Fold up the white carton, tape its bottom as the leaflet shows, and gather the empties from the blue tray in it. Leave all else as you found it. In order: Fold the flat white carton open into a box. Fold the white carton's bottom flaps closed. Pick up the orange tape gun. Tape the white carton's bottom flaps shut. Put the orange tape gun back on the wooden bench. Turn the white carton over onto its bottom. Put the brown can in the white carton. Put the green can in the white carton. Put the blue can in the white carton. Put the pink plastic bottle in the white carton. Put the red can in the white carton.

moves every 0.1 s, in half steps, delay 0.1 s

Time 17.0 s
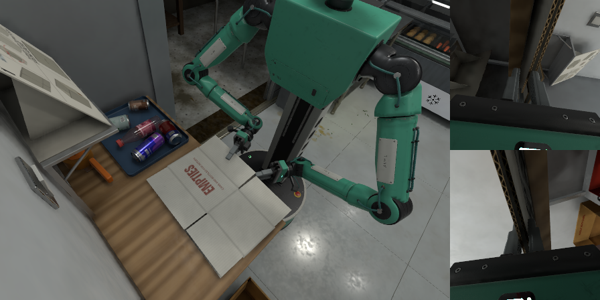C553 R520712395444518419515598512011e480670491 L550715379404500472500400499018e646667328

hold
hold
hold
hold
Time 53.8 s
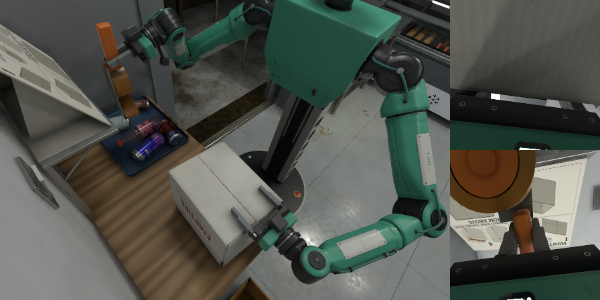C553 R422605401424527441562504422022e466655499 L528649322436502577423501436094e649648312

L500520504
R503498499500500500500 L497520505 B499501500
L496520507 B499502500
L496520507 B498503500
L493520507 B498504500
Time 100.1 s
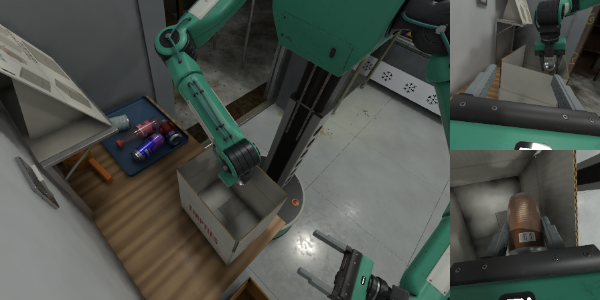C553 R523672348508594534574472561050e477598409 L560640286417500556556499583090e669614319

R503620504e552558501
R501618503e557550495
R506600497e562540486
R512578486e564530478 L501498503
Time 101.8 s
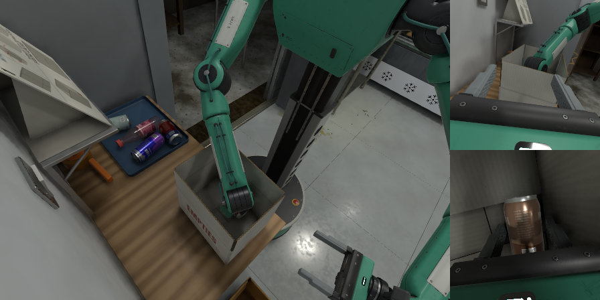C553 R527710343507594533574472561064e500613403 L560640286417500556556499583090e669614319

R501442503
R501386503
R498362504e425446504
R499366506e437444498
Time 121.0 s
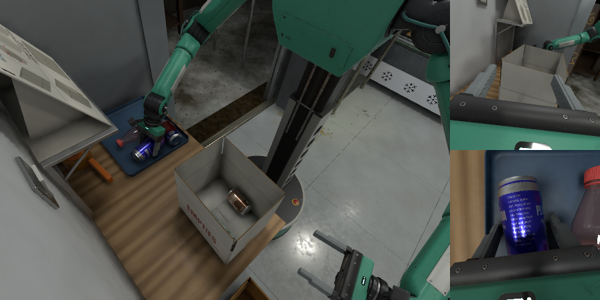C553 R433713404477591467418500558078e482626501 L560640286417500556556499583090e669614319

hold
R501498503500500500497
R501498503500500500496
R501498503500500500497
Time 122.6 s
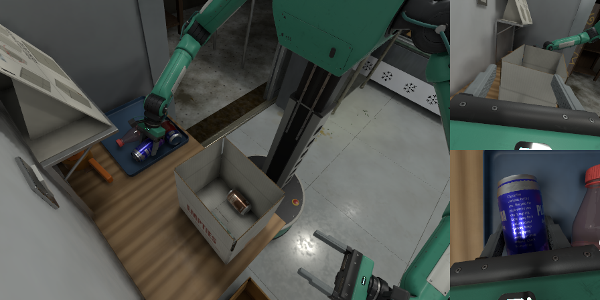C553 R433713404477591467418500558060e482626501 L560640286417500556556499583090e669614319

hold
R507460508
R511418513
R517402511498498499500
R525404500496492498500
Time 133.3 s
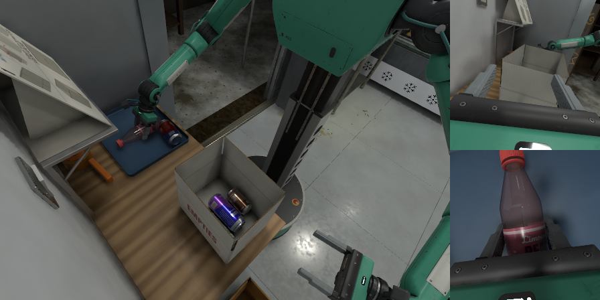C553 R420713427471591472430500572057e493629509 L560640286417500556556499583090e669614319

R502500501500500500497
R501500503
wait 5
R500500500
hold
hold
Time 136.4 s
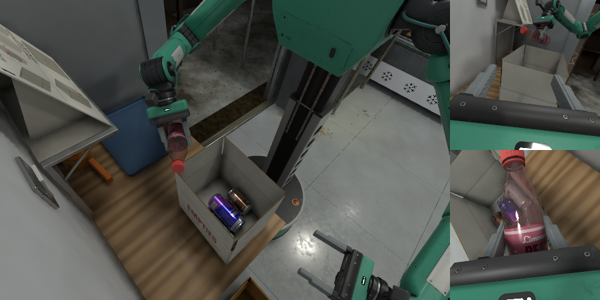C553 R480642355531578445405523479056e471623475 L560640286417500556556499583090e669614319

R599480427522460526500
R600490429522460535500
R594498435518460542500
R586510442512462545500
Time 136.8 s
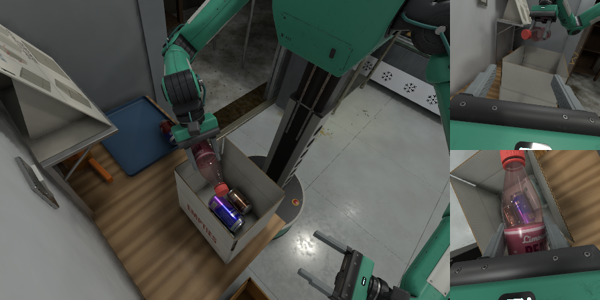C553 R504637336526592472414509450056e471614434 L560640286417500556556499583090e669614319

R560540460506472535500
R534574480502482522500e534510466
R513602493
R502618501
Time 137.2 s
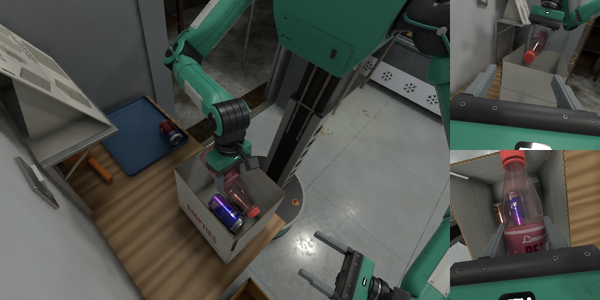C553 R515646328509598480424494435056e476612424 L560640286417500556556499583090e669614319

R500624504498500499500
R501624503
R502624501e537536511
R501622503e540534506
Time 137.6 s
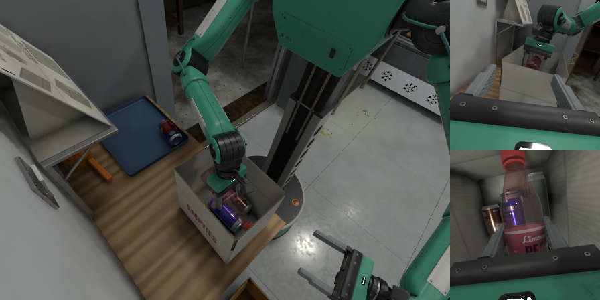C553 R515677327508598480425493435056e484622428 L560640286417500556556499583090e669614319

R500606504e536526501
R499580502
R499546502
R500514504500500500516
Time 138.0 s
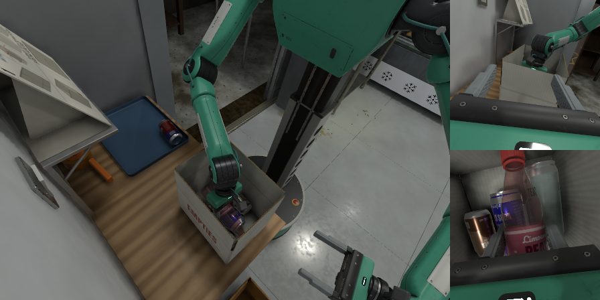C553 R516696327509598480425493435056e490625428 L560640286417500556556499583090e669614319

hold
hold
hold
hold
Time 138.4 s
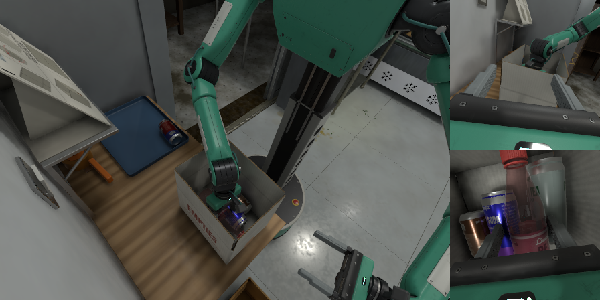C553 R516698327509598481425494435072e490626428 L560640286417500556556499583090e669614319

hold
R501444503
R501388503
R499362502
R501360503e466468491
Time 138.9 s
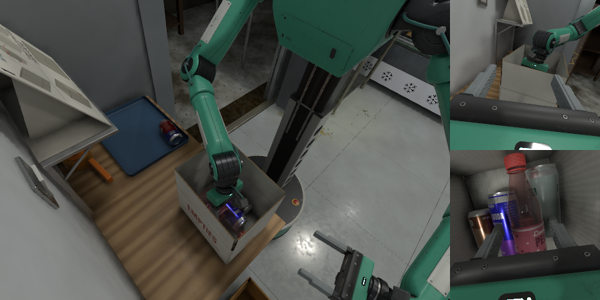C553 R516687327508598480425493435072e486623428 L560640286417500556556499583090e669614319

R498364504e472468485
R500364504e472464480
R495374509501502494500e473464483
R484384516503504486503e472468496
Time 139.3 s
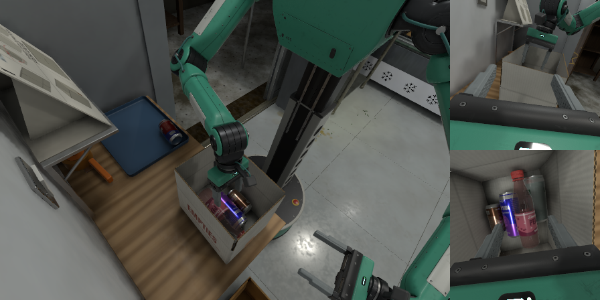C553 R515658328509598480425493435072e479616426 L560640286417500556556499583090e669614319

R460416540505510466500e467488532
R439444562505514448500e464510569
R424466581500512441500e468526601
R418476587492510443503e478528616
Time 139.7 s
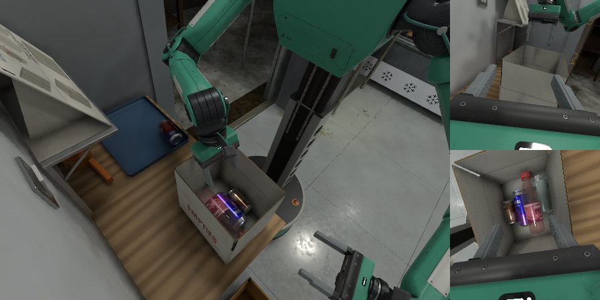C553 R508639335530594481421513440075e472614433 L560640286417500556556499583090e669614319

R418490592487508449500e487530625
R421504594482508458500e496526625
R427522592479508468500e505524624
R428538595478508474504e515520618
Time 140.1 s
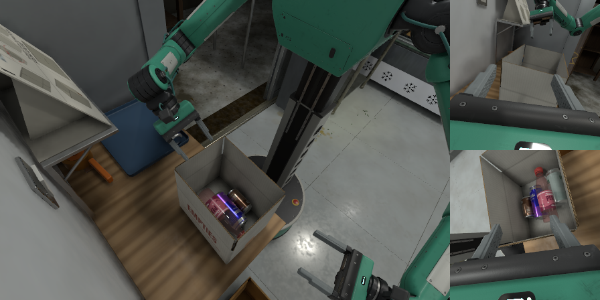C553 R488637357562571468427537442078e469621467 L560640286417500556556499583090e669614319

R437554595477506480500e526518612
R444562595476506485500e531516601
R448566595477508492500e535512594
R450568596478508499500
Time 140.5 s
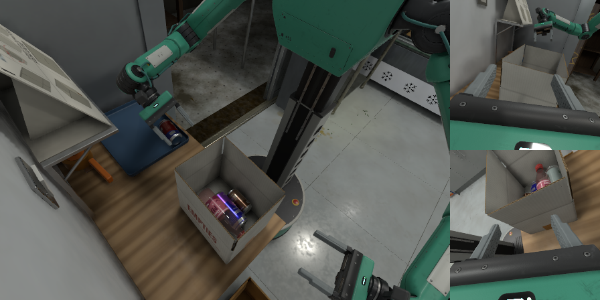C553 R474649377569555453429536439082e476624491 L560640286417500556556499583090e669614319

R455570596479506505500
R455574599482506508500
R458574598484504512500
R459576601487504516500
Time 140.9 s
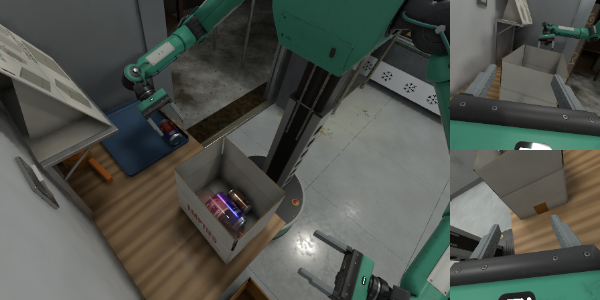C553 R465663396565550442425526439082e481624504 L560640286417500556556499583090e669614319

R460576599489504519500e530496549
R463576601492502523500
R466576600494502524500
R466574595495502522500
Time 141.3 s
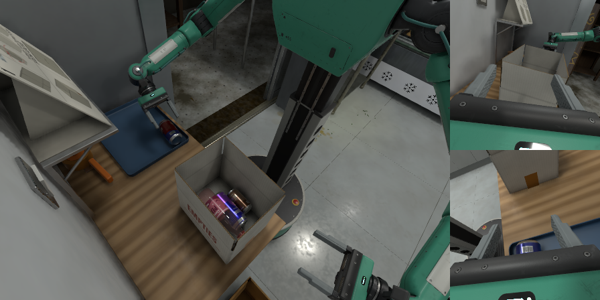C553 R456680418556553436421510439082e488622516 L560640286417500556556499583090e669614319

R481544560498500512500
R494514519
hold
R504498497502500501500
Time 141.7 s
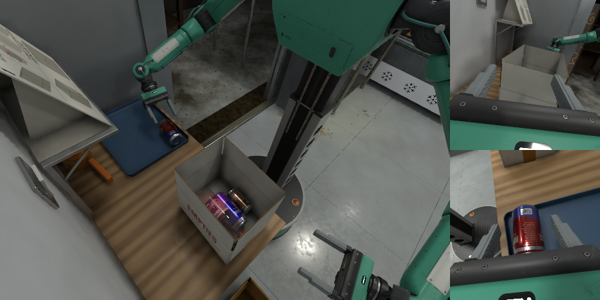C553 R452690431550557434420500440082e491621521 L560640287417500556556499583090e669614319

hold
hold
hold
hold
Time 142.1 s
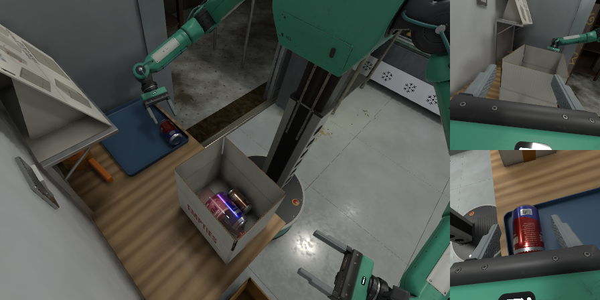C553 R452690431549557435420500440082e491621521 L560640286417500556556499583090e669614319

hold
hold
R502496501
hold
R502498501
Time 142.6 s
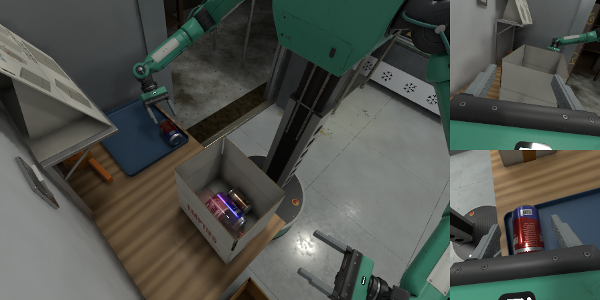C553 R452690431549557435420500440082e491621521 L560640286417500556556499583090e669614319

hold
R506514494503502495500
R513540484511506483500
R517558482516508479500
R515560485514508483500
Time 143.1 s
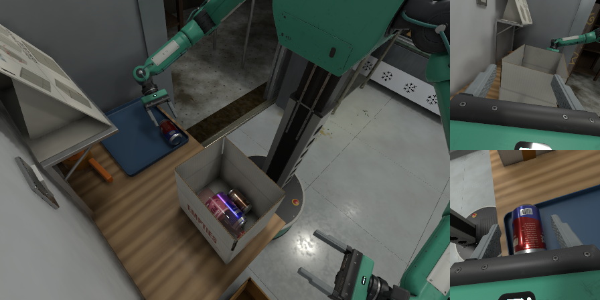C553 R453694429552557436419507442082e490623518 L560640286417500556556499583090e669614319

R513556493508506489500
R512552502
R511540506
R504518505
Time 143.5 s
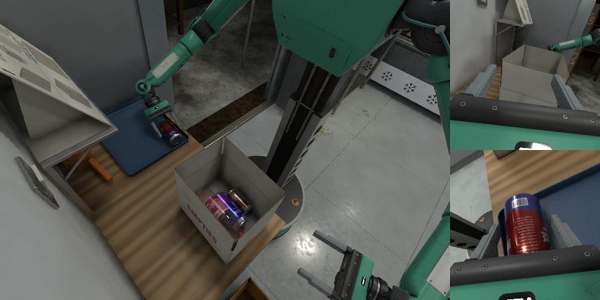C553 R456707427554556437418519446082e490628509 L560640286417500556556499583090e669614319

hold
hold
R500498500500500500497
R502498501501500498496
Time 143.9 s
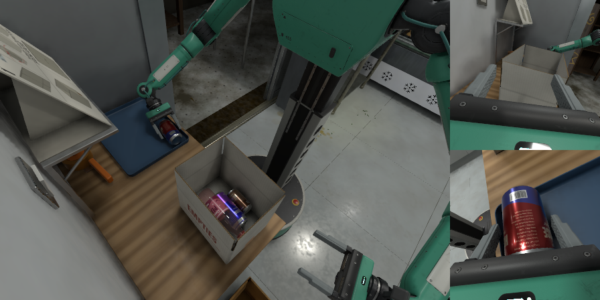C553 R456709427554556438418519446082e491629508 L560640286417500556556499583090e669614319

R502498501
R502498501500500500497
hold
R501500503500500500497
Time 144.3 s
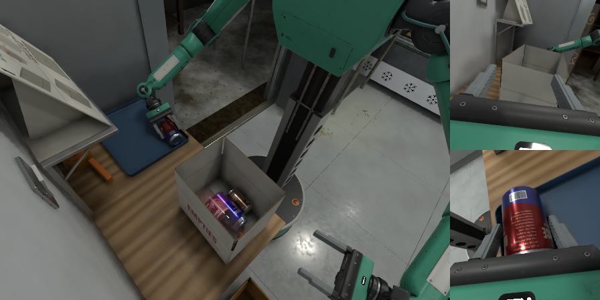C553 R457709427555556438418519446075e490629508 L560640286417500556556499583090e669614319

hold
R502498501500500500497
hold
R502498501499500502497
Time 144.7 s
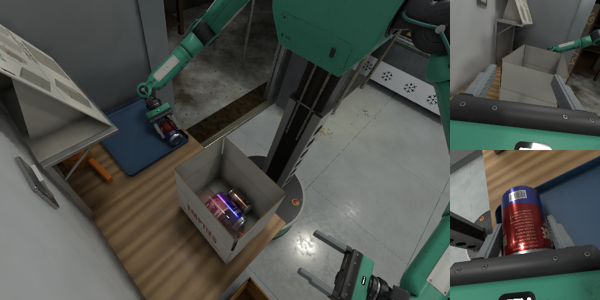C553 R457709427555556438418520446069e490629508 L560640286417500556556499583090e669614319

hold
R499498502500500500497
hold
hold
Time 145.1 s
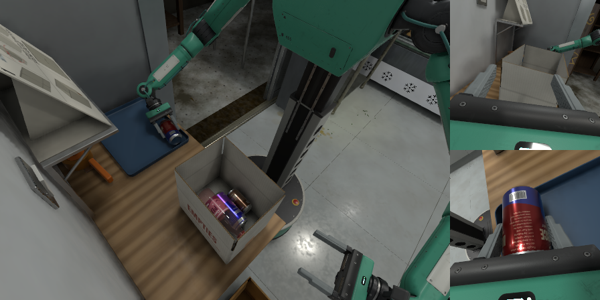C553 R456709427554556438418519446065e490629508 L560640286417500556556499583090e669614319

hold
hold
R491458504e498490517
R481418506
R482402499500500500500
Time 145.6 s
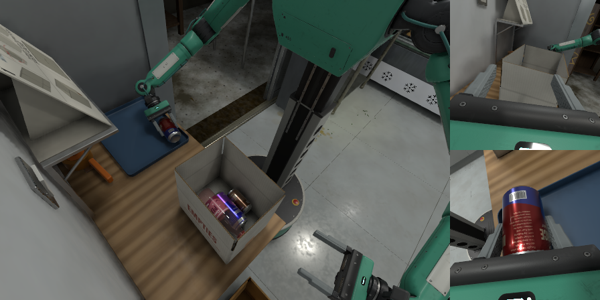C553 R455703427554556438418519446064e490628509 L560640286417500556556499583090e669614319

R492402486498500495500
R512404452498498487500
R536410422498496483500
R548412408498496478500
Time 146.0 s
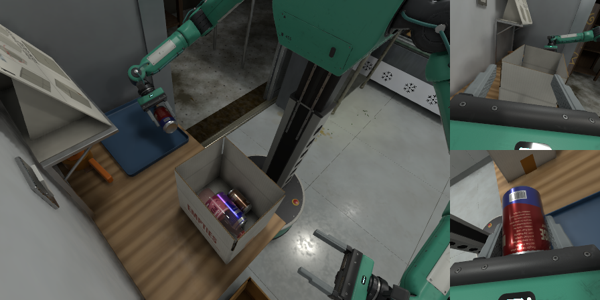C553 R455683421558553438420524445064e487622516 L560640287417500556556499583090e669614319

R552410405500496479500e487516457
R553412408503494481500
R552412410505494482500
R554414409506492485500
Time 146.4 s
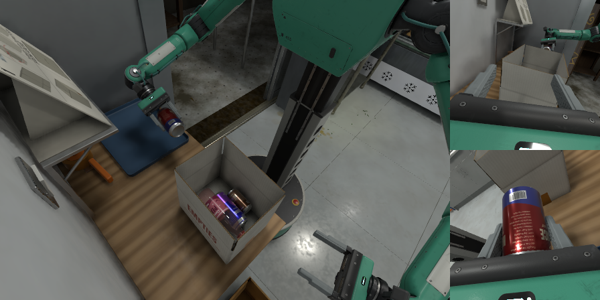C553 R466664399568545441426536443064e483624508 L560640286417500556556499583090e669614319

R555416412508492486500
R558416411510492490500
R560418412513490493500
R566428413517490498500e476500402
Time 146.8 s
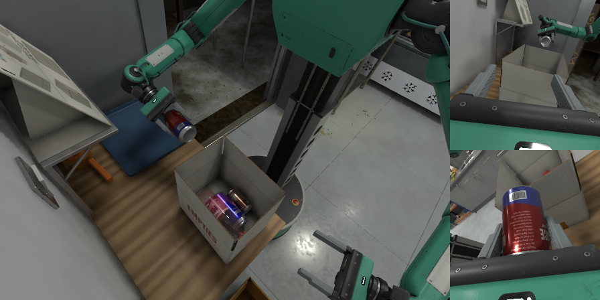C553 R479644377576542451435548441064e476625489 L560640286417500556556499583090e669614319

R571440411519490503500e481498394
R577458410521490511500e482492387
R584468409523490520500
R587476411521490528500
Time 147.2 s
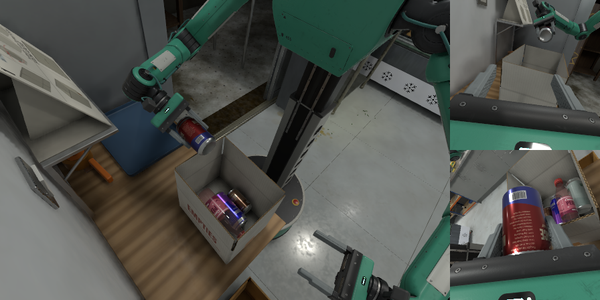C553 R494635359576553463436553444064e473625471 L560640286417500556556499583090e669614319

R589482412519490536500
R591490417514490546500
R591494422506488556500e515460369
R586502431496486562500
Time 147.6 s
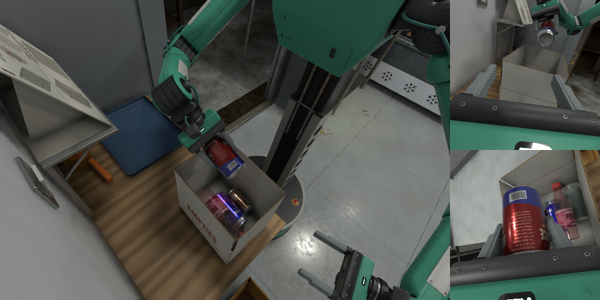C553 R513632339559578477427539444064e471618444 L560640286417500556556499583090e669614319

R576512441488486560500
R558536456485488549500
R535566474487492532500
R516596488493496517500
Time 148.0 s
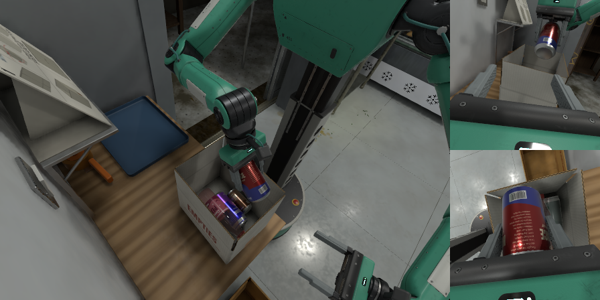C553 R528638326526593475424504436064e476611423 L560640286417500556556499583090e669614319

R504616500
R500626504e530544525
R498626504e532542524
R499610506e529534518
